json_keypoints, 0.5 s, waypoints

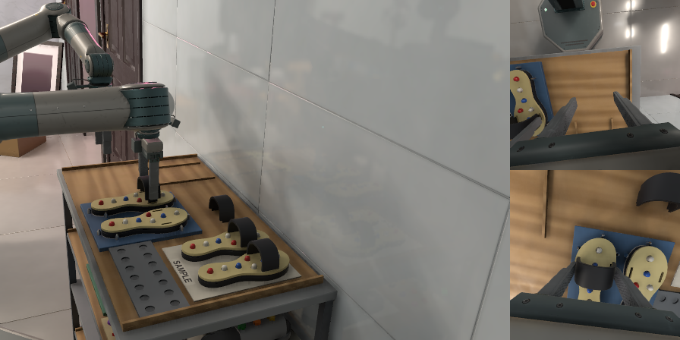R 569 -79 73, 0 0 -100, 2 -100 0, 87. L 489 160 135, 0 0 -100, -5 100 0, 86. Base. Camera 173 -1457 726, 44 81 -38, 89 -45 7
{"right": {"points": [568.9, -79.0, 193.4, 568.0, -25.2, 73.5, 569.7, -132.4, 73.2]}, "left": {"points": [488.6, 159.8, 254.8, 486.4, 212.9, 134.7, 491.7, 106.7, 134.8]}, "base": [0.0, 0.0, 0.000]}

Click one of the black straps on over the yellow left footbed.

{"right": {"points": [567.9, -77.8, 178.0, 566.6, -28.7, 58.1, 568.8, -126.4, 57.9]}, "left": {"points": [488.5, 159.9, 254.8, 486.3, 212.9, 134.8, 491.6, 106.7, 134.8]}, "base": [0.0, 0.1, 0.000]}
